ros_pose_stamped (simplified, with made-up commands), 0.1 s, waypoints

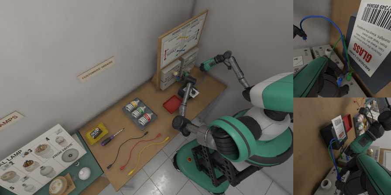R 597 -171 168, 66 0 -75, -23 95 -20, 2, tips 16 34 124, 17 56 126, 6 45 63, -10 43 56, -22 42 51. L 613 18 93, 63 33 -70, -25 94 23, 8, tips 15 -30 124, 15 -62 125, 7 -43 74, -10 -40 66, -21 -39 60. Base. Camera 8 592 1053, 51 -21 -84, -44 -90 -4
right_pose: {position: {x: 0.5967, y: -0.1714, z: 0.1683}, orientation: {x: -0.145, y: 0.925, z: -0.055, w: 0.347}}
right_gripper: {position: 0.0016}
right_thumb: {thumb_x: 0.0164, thumb_y: 0.0340, thumb_z: 0.1241}
right_index: {index_x: 0.0171, index_y: 0.0564, index_z: 0.1256}
right_middle: {middle_x: 0.0065, middle_y: 0.0449, middle_z: 0.0629}
right_ring: {ring_x: -0.0101, ring_y: 0.0432, ring_z: 0.0558}
right_little: {little_x: -0.0219, little_y: 0.0417, little_z: 0.0511}
left_pose: {position: {x: 0.6131, y: 0.0182, z: 0.0927}, orientation: {x: -0.075, y: 0.919, z: 0.152, w: 0.357}}
left_gripper: {position: 0.0084}
left_thumb: {thumb_x: 0.0149, thumb_y: -0.0295, thumb_z: 0.1241}
left_index: {index_x: 0.0153, index_y: -0.0623, index_z: 0.1248}
left_middle: {middle_x: 0.0066, middle_y: -0.0435, middle_z: 0.0742}
left_ring: {ring_x: -0.0099, ring_y: -0.0400, ring_z: 0.0661}
left_little: {little_x: -0.0215, little_y: -0.0386, little_z: 0.0597}
base: {forward: 0.0000, left: 0.0000, turn_left: 0.000}

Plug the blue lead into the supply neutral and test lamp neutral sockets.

right_pose: {position: {x: 0.5973, y: -0.1707, z: 0.1688}, orientation: {x: -0.141, y: 0.926, z: -0.055, w: 0.347}}
right_gripper: {position: 0.0000}
right_thumb: {thumb_x: 0.0184, thumb_y: 0.0472, thumb_z: 0.1200}
right_index: {index_x: 0.0191, index_y: 0.0419, index_z: 0.1197}
right_ring: {ring_x: -0.0103, ring_y: 0.0435, ring_z: 0.0556}
right_little: {little_x: -0.0212, little_y: 0.0408, little_z: 0.0520}
left_pose: {position: {x: 0.6170, y: 0.0179, z: 0.0928}, orientation: {x: -0.073, y: 0.918, z: 0.152, w: 0.360}}
left_gripper: {position: 0.0099}
left_thumb: {thumb_x: 0.0149, thumb_y: -0.0294, thumb_z: 0.1241}
left_index: {index_x: 0.0144, index_y: -0.0656, index_z: 0.1252}
left_middle: {middle_x: 0.0066, middle_y: -0.0434, middle_z: 0.0740}
left_ring: {ring_x: -0.0099, ring_y: -0.0399, ring_z: 0.0661}
left_little: {little_x: -0.0216, little_y: -0.0397, little_z: 0.0583}
base: {forward: 0.0004, left: -0.0001, turn_left: 0.000}
